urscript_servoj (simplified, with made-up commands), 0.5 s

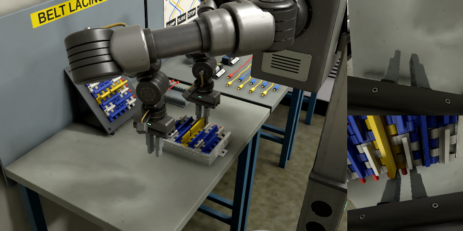R joints 75 -6 -117 99 -67 -18 -75, 351 5 44, 0 0 -100, 100 0 0, 17. L joints 87 52 -120 132 -66 -23 76, 338 326 121, 0 0 -100, 100 0 0, 18. Torso joints 905. Base. Camera -181 1057 815, 44 -71 -54, -85 -53 0
right: servoj([1.3128, -0.0985, -2.0392, 1.7301, -1.1732, -0.3211, -1.3165])
right: rq_move(215)
left: servoj([1.5111, 0.9023, -2.0960, 2.3076, -1.1505, -0.4037, 1.3299])
left: rq_move(214)
set_torso([0.905])
set_base([0.000, 0.000, 0.0000])

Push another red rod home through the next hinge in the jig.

right: servoj([1.3315, -0.0656, -2.0336, 1.7793, -1.1804, -0.3230, -1.3045])
right: rq_move(219)
left: servoj([1.5115, 0.9008, -2.0959, 2.3077, -1.1511, -0.4036, 1.3316])
set_base([0.000, 0.000, -0.0002])
